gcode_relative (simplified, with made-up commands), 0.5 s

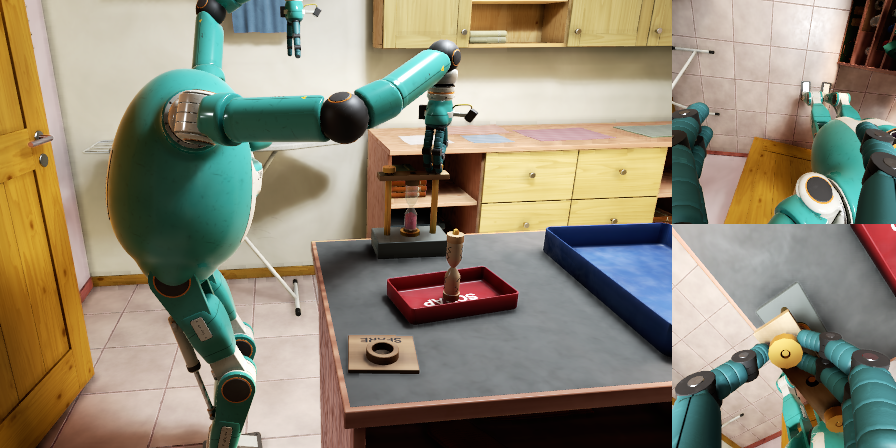R 548 -267 1070, 0 0 -100, -57 -82 0, 21, tips 0 -20 145, 12 20 147, -12 17 146. L 289 331 1297, 0 0 -100, 0 -100 0, 126, tips 0 75 145, 12 -74 147, -12 -74 147. Base. Camera 127 -1403 1355, 15 93 -34, 99 -16 -1

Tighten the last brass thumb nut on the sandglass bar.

T1 G91 G1 X-0.2 Y0.9 Z0.0 A-0.2 B-0.1 C37.8 S28.5
T1 M100 (thumb) 0.0 -3.7 0.8
T1 M100 (index) 0.0 5.8 -0.4
T1 M100 (middle) 0.0 4.7 1.1
